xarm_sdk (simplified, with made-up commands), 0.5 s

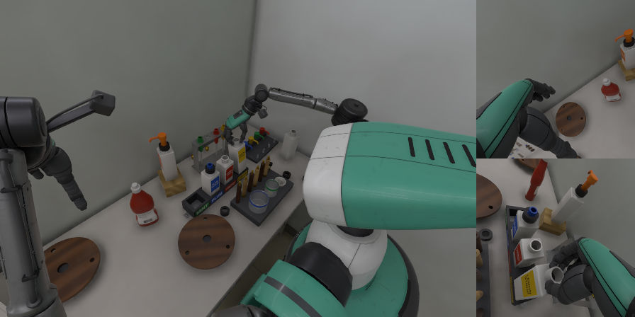R 549 -203 222, -9 -7 -99, 62 78 -11, 21, tips 15 30 124, 22 65 125, 4 67 125, -13 60 122, -28 62 109. L 481 352 472, 0 -1 -100, -100 0 0, 96, tips 15 12 123, 21 -106 124, 4 -106 125, -13 -107 122, -28 -104 102. Base. Camera 97 348 800, 45 -57 -69, -74 -67 7
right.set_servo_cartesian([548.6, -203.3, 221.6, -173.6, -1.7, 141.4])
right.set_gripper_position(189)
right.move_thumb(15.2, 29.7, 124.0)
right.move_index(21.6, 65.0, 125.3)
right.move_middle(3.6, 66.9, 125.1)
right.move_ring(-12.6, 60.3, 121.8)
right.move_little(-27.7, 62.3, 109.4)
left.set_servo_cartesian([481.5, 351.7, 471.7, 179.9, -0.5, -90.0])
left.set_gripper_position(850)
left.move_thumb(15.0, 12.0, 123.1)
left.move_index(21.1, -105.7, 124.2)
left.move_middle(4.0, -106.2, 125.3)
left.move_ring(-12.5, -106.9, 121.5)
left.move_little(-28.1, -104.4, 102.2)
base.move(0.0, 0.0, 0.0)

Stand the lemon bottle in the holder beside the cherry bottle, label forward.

right.set_servo_cartesian([552.2, -199.7, 219.8, -175.7, -1.4, 141.5])
right.set_gripper_position(58)
right.move_thumb(17.2, 52.5, 116.0)
right.move_index(20.6, 51.3, 121.1)
right.move_middle(4.2, 57.3, 121.4)
left.set_servo_cartesian([481.5, 351.9, 471.6, 179.9, -0.5, -90.0])
base.move(0.1, 0.1, 0.0)
